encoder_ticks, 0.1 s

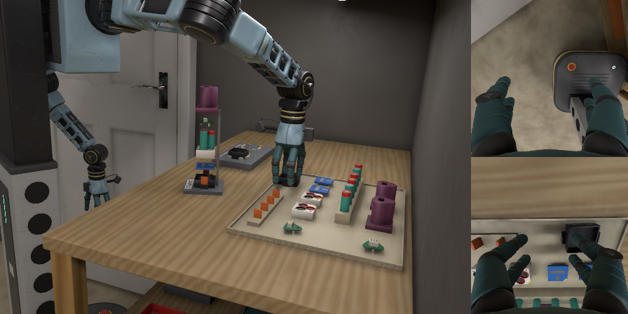R joints 81 89 -108 99 85 -63 -17, 372 -487 906, 0 0 -100, 88 47 0, 63, tips 19 -40 131, 19 40 131, -19 40 131, -19 -40 131. L joints -9 38 -56 78 -161 43 -41, 182 248 588, 0 0 -100, 0 -100 0, 112, tips 19 66 131, 19 -66 131, -19 -66 131, -19 66 131. Torso joints 791. Base. Camera -372 -1151 1224, 63 73 -27, 77 -64 5
2969,3061,818,3172,3019,1330,1856,63,19,-40,131,19,40,131,-19,40,131,-19,-40,131,1950,2476,1415,2937,213,2537,1579,112,19,66,131,19,-66,131,-19,-66,131,-19,66,131,791,0,0,2048

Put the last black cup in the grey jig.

2974,3061,824,3175,3020,1319,1859,64,19,-40,131,19,40,131,-19,40,131,-19,-40,131,1950,2476,1415,2937,213,2537,1579,112,19,66,131,19,-66,131,-19,-66,131,-19,66,131,791,0,0,2048
